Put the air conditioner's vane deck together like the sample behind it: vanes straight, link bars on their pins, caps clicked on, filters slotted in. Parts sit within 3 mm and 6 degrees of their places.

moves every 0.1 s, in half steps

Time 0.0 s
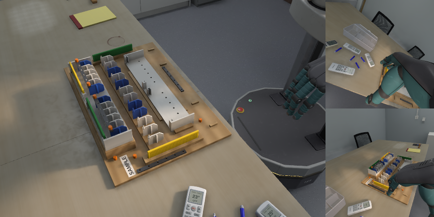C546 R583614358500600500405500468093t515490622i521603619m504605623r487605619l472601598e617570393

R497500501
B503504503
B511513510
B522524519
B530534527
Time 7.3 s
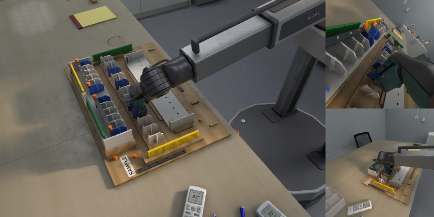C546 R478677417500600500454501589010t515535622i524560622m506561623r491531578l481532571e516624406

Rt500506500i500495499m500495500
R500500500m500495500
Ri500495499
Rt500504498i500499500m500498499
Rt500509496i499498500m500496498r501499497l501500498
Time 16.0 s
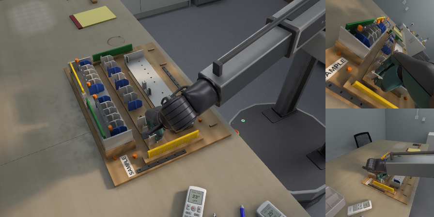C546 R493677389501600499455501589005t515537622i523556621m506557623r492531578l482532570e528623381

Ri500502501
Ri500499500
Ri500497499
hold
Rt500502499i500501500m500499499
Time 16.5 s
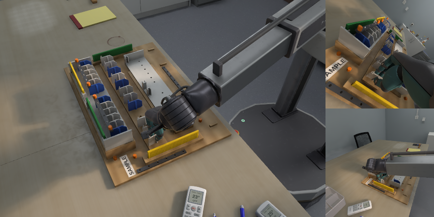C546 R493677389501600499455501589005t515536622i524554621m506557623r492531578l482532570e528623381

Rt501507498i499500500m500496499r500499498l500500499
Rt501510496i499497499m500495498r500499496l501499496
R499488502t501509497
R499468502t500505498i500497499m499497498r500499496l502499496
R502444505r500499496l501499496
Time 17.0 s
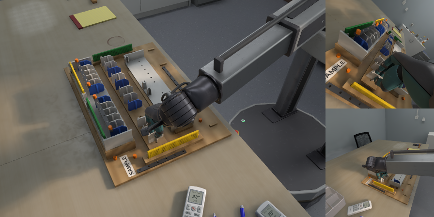C546 R493672389501600499455501589003t515538621i524555621m506556623r492530574l483531565e528621382

R506424513r500499496l501500497
R517428534m500497499r500499496
R536454564502500501500t501506498r500499496l500501498
R548480584504500501500t501507498m500496499r500499496
R552494590i499497499r500499496l500500498
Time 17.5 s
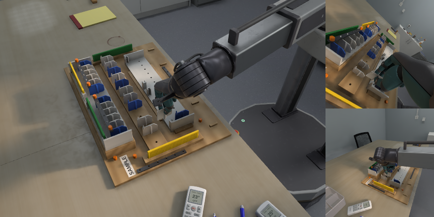C546 R502660403500600500455499589003t515538621i524555621m506556623r492529569l483531560e536609393

R550504589504502501500t501508497m500495498r500500496l501500498
R547516586r500500496l501500498
R536532564
R522550538r500500497l500500499
R507554515502500501500
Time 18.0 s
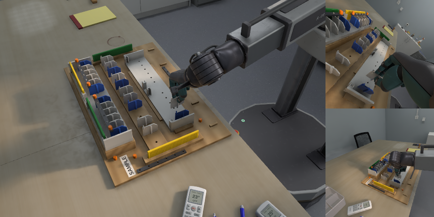C546 R511668420499600502456498590003t515538621i523555621m507556623r492528565l483531557e548614409

R500546504
R499530502
R498512499
hold
hold
hold
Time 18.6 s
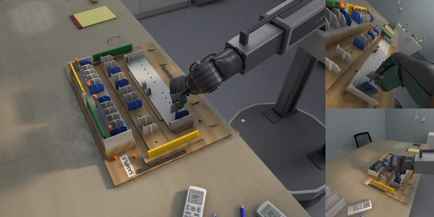C546 R511673420498600502456497590003t515538621i523555621m507556623r492528565l483531557e548620409

R499502502498504499500
R499504504496508499500
R499506504496510500500
R499508502
R500510500
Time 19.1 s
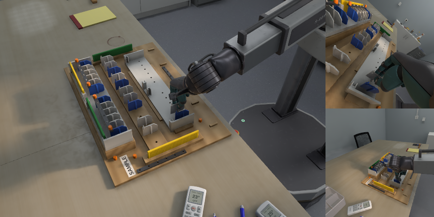C546 R512674420498600500461499592003t515538621i523555621m507556623r492528565l483531557e547621410

R498510499
R497510501
R497510503
R497508503
hold
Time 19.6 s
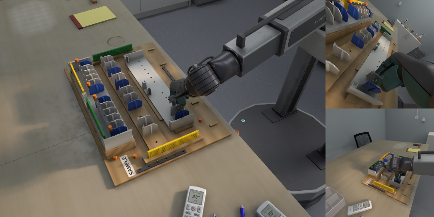C546 R511677420498600500460499592002t515538621i523555621m507556623r492528565l483531557e547623410

hold
hold
Rt500504499i500498500m499497499
Rt499500500i500499500m500499500r500500501
Rt500499500i500501500m500501500r500500499
Ri500501500r500500499
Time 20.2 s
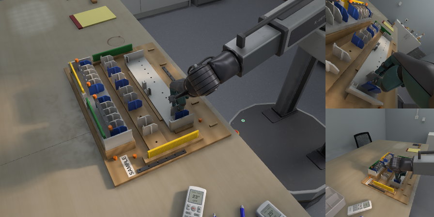C546 R511677420498600500460499592005t515537622i524556621m507557623r492528565l483531557e547623410

Rt500499500i500502500m500502500r500500499
hold
hold
Rt500499500i500501500m500501500r500500502l500500502
Rt500498500i500503501m500503500r499501506
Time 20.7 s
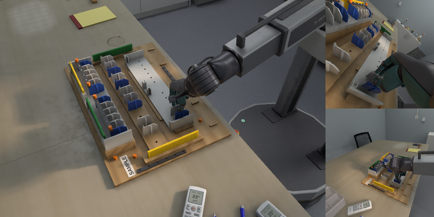C546 R511677420498600500460499592007t515536622i524558621m507559623r492528565l483531557e547623410

Ri500504501l500500508
Rr499502508l499501507
Rr500501503l500501506
Rr500501503
R500490500m500499499r500501504l500501506
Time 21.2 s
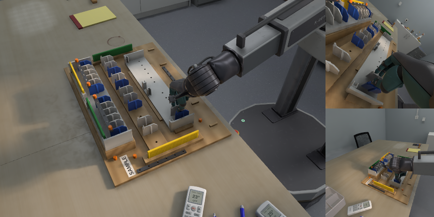C546 R511677420498600500460499592012t515534622i524562622m507562623r492530574l482531566e547623410

R500468500t501503499i500502500m500497499r500501503l500501505
R485454488499498497500t501508498i499499500m499495499r500500499l500500501
R462456469499496497500t500500501i500499500m500500501r500500501l500500502
R442470449501496498500t500497501i500499500m500502500
R430488436500494500500i501499500m500502500r500500501l500501502
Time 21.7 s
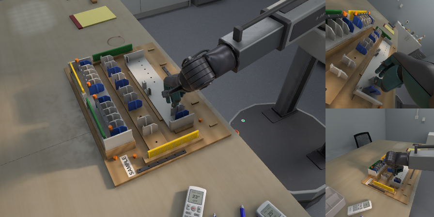C546 R505667414500600500459500591009t515536622i523561622m506560623r492531579l482532570e541615404

R426498430498494499500i500499500m500501500
R427504433498494499500
R439518446
R463538467500496500500
R482546485
